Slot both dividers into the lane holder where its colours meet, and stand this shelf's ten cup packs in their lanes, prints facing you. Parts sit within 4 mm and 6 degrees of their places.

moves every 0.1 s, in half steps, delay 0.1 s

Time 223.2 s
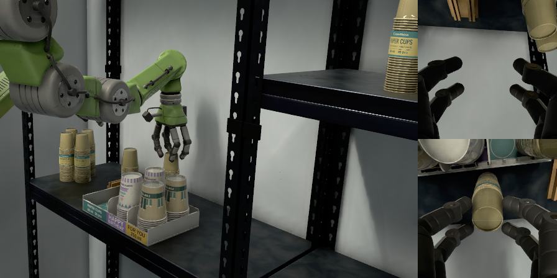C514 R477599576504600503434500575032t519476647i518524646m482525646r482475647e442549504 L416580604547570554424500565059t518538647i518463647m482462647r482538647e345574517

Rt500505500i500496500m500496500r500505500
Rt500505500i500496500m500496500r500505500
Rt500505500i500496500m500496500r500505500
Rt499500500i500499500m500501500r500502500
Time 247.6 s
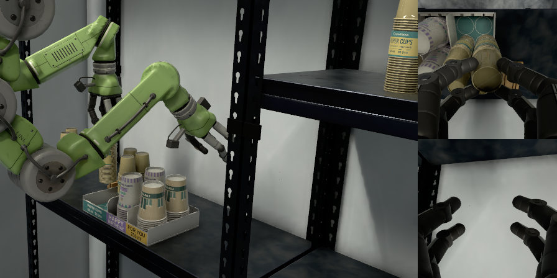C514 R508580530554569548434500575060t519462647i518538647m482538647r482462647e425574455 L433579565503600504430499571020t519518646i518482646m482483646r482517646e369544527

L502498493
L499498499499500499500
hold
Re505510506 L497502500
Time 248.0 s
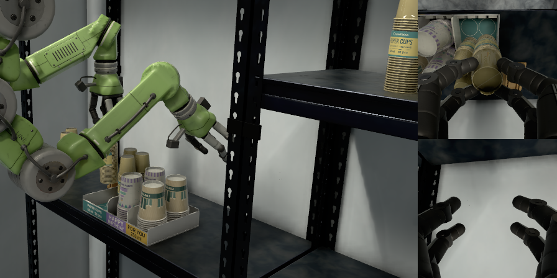C514 R508580530554569548434500575060t519462647i518538647m482538647r482462647e425574455 L434578564503600504430500571020t519518646i518482646m482483646r482517646e369544526

L504514504499500501500
L511528512497500503500
L512538513
L508548512497502500500t499495498m500504499e507524507
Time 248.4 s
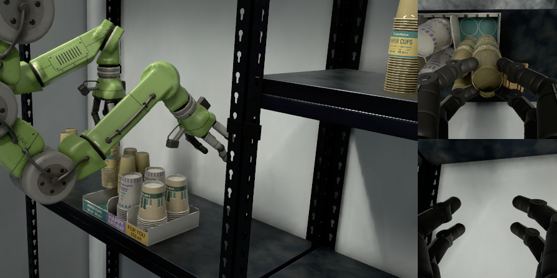C514 R508580530554569548434500575060t519462647i518538647m482538647r482462647e425576455 L435583566502600502430500571020t519518646i518482646m482483646r482517646e371546528

L505548509e500520503
L502544509
L503538506
L505528506
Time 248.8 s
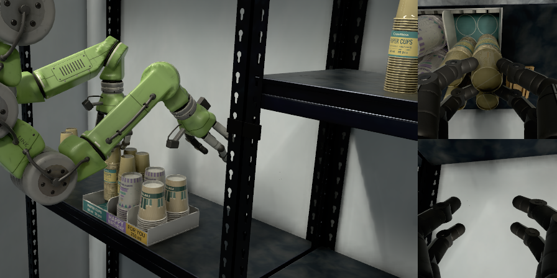C514 R508580530554569548434500575060t519462647i518538647m482538647r482462647e425576456 L437593568502600501431501572020t518518646i518482646m482483646r482516646e371551529

L505522506
L503516506
L499510501
L499502499501500499500
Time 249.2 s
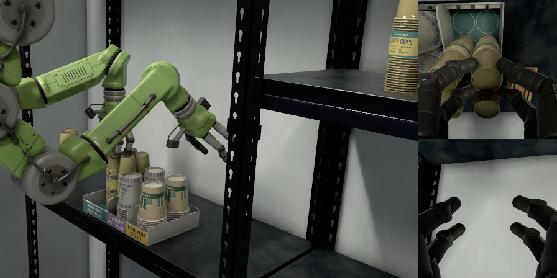C514 R508580530554569548434500575060t519462647i518538647m482538647r482462647e425576456 L438598569502600501431501572020t518518646i518482646m482483646r482516646e372554530

hold
hold
hold
hold
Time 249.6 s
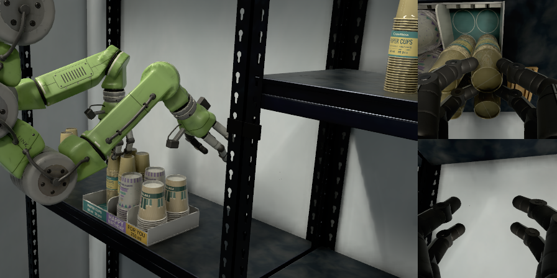C514 R508580530554569548434500575060t519462647i518538647m482538647r482462647e425576456 L438598569503600502431501572020t518518646i518482646m482483646r482516646e372554529

hold
L497500500
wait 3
Lt500498499i500503499m500502499r500498499
Lt500501500i500501500m500501500r500500501
Li500499500m500499500r500501500
Lt500501500i500499500m500499500r500501500
L497500500m500499500
hold
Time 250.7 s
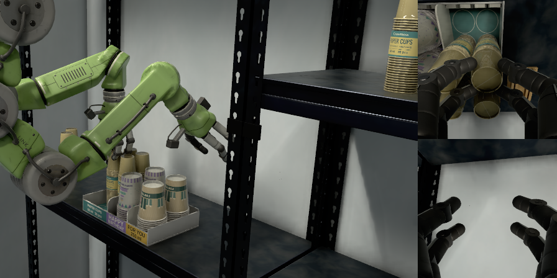C514 R508580530554569548434500575060t519462647i518538647m482538647r482462647e425576456 L438598569503600502431501572023t518519646i518480647m482481646r482518646e372554529

hold
hold
L497484500
L494470503t500502500i500497500m500497500r500503500
L478468512504496499500t500509500i500491500m500490500r500511500
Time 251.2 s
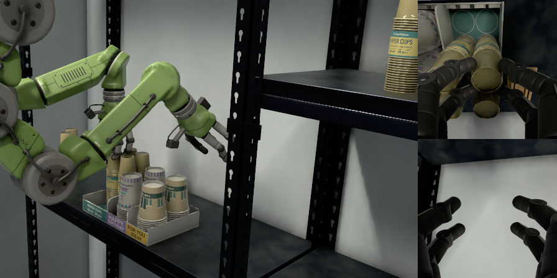C514 R508580530554569548434500575060t519462647i518538647m482538647r482462647e425576456 L438596569503600502431500572024t518520646i518480647m482481646r482518646e372553530

L458476525510490496500t500514500i500485500m500486500r500516500
L437480535519480491500t500515500i500485500m500485500r500516500
R497498500 L424484541529470487500
L420486545533464486500
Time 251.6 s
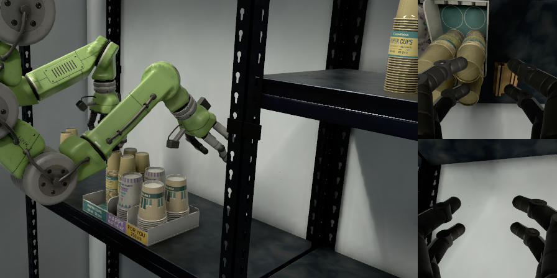C514 R508580530554569548434500575060t519462647i518538647m482538647r482462647e425576456 L430592574506599510425498566051t518533646i518467647m482468646r482532647e366554527

L420490545533462486500
L420496548535464485500
L420502548535464485500
L420504545535462485500
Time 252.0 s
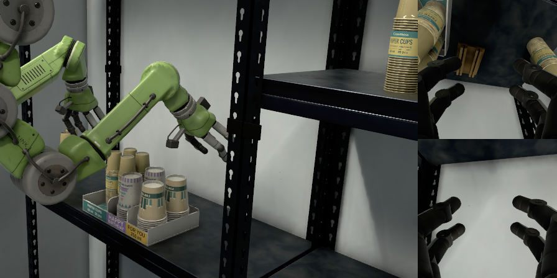C514 R508580530554569548434500575060t519462647i518538647m482538647r482462647e425576456 L413589585511593536410494543060t518538646i518462647m482463646r482537646e351564519

L420506545536462486500e443528452
L426510543535466488500
L433512539529470487500
L447510531520480493500
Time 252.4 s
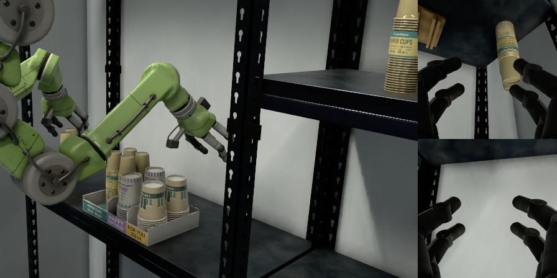C514 R508580530554569548434500575060t519462647i518538647m482538647r482462647e426576456 L396590596508580560401497516060t518538646i518462647m482463646r482537646e339570510

L465508521510490496500
L482504510504496499500
L494500503503498500500
hold
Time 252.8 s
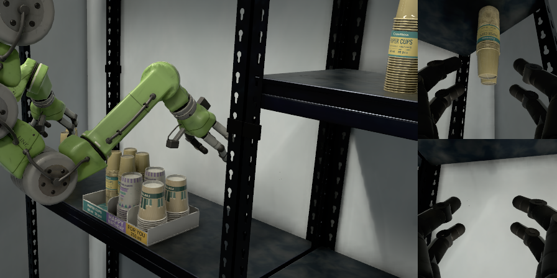C514 R508580530554569548434500575060t519462647i518538647m482538647r482462647e426576456 L388592601505574568400500506060t518538646i518462647m482463646r482537646e336573506

hold
L499516511504500499500
L500536524510498499500
L502554538516498499500
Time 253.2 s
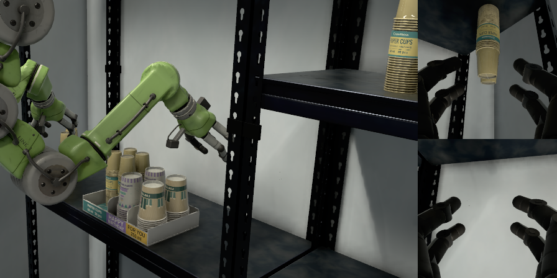C514 R508580530554569548434500575060t519462647i518538647m482538647r482462647e426576456 L388594603504572570400500506060t518538646i518462647m482463646r482537646e336574506

L503564545518498500500
L502562544516500499500
L501554537513500499500
L498546531
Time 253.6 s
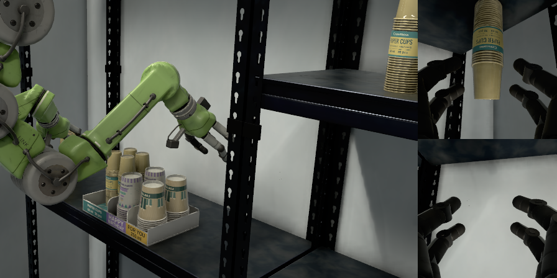C514 R508580530554569548434500575060t519462647i518538647m482538647r482462647e426576456 L389606611503564577400500505060t518538646i518462647m482463646r482537646e337578506

L500540527
L500530521
L501522516
L498512507
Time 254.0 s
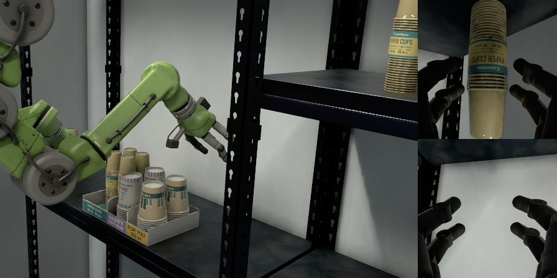C514 R508580530554569548434500575060t519462647i518538647m482538647r482462647e426576456 L389614618503562579400500504060t518538646i518462647m482463646r482537646e339580508

L499502501
hold
Lt500497500i500503500m500502500r500497500
Lt500495500i500505500m500505500r500495500
Lt500495500i500505500
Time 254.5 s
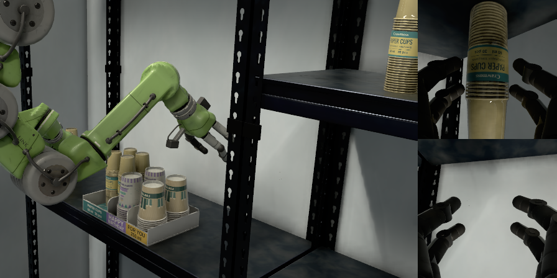C514 R508580530554569548434500575060t519462647i518538647m482538647r482462647e426576456 L389616619503562578400500505055t518535646i518464647m482465646r482535646e339580509

Lt500495500i500505500m500504500r500495500
Lt500495500i500505500m500504500r500495500
Lt500495500i500505500m500504500r500495500
Lt500500501i500501500m500504500r500495500
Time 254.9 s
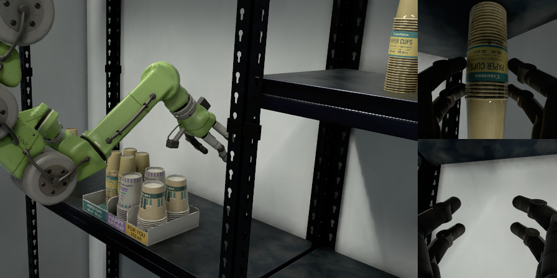C514 R508580530554569548434500575060t519462647i518538647m482538647r482462647e426576456 L389616619503562578400500505046t518530647i518468647m482469646r482530646e339580509

Lt500501500m500504500r500495500
Lt500497499i500503499m500502500r500498499
Lt500493498i500508498m500506499r500493498
Lt500494499
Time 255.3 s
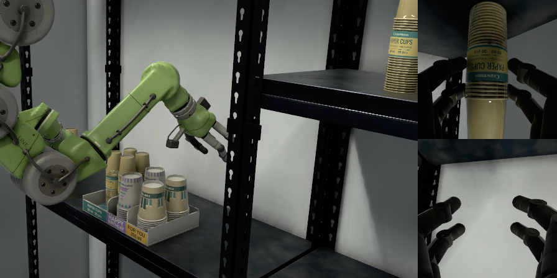C514 R508580530554569548434500575060t519462647i518538647m482538647r482462647e426576456 L389616619503562578400500505045t518530647i518469647m482470646r482528646e339580509

Lm500507499
hold
hold
L505488488
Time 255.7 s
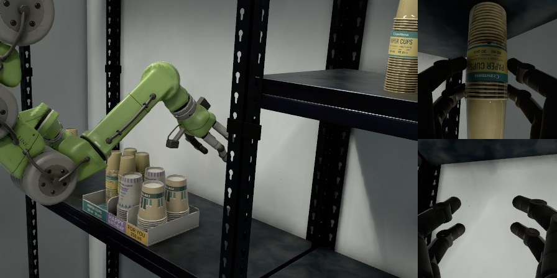C514 R508580530554569548434500575060t519462647i518538647m482538647r482462647e426576456 L389616619503562578400500505044t518529647i518469646m482471646r482527646e339580509

L513478472501502499500
L525474448500512500500
L536474427500522500500
L543474413500528500500
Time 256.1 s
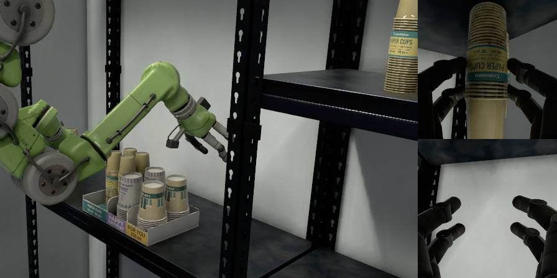C514 R508580530554569548434500575060t519462647i518538647m482538647r482462647e426576456 L394611608510562578401500513044t518529647i518469646m482471646r482527646e335579505

L546472408500532500500
L547472406499534501500
L549472408497534500500
L550472406497534500500
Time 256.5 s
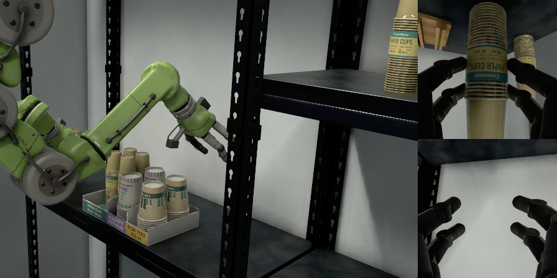C514 R508580530554569548434500575060t519462647i518538647m482538647r482462647e426576456 L404606591525562574405499533044t518529647i518469646m482471646r482527646e327577500

L549472405499534501500
L547472406500536500500
L547472409499536499500e471484513
L547474412497532500500e479486519
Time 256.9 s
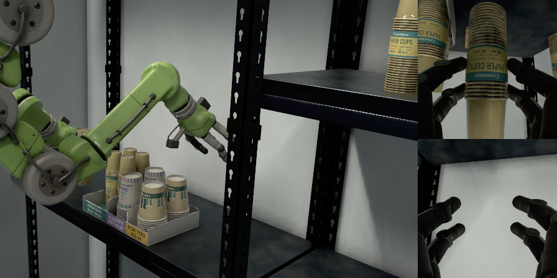C514 R508580530554569548434500575060t519462647i518538647m482538647r482462647e426576456 L414600571542563565416499555044t518529647i518469646m482471646r482527646e319574501

L542476419497528500500e490492522
L532482437499520501500e496498520
L522486459500512500500e502498514
L512492478
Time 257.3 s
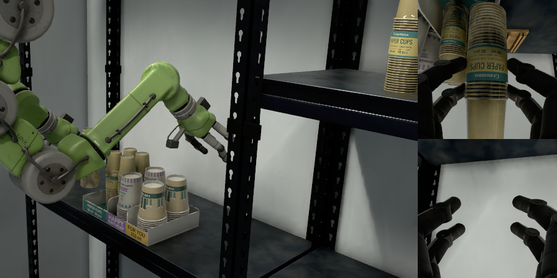C514 R508580530554569548434500575060t519462647i518538647m482538647r482462647e425575455 L423596556552564557427499568044t518529647i518469646m482471646r482527646e316572505

hold
hold
hold
L508508509
L518518516
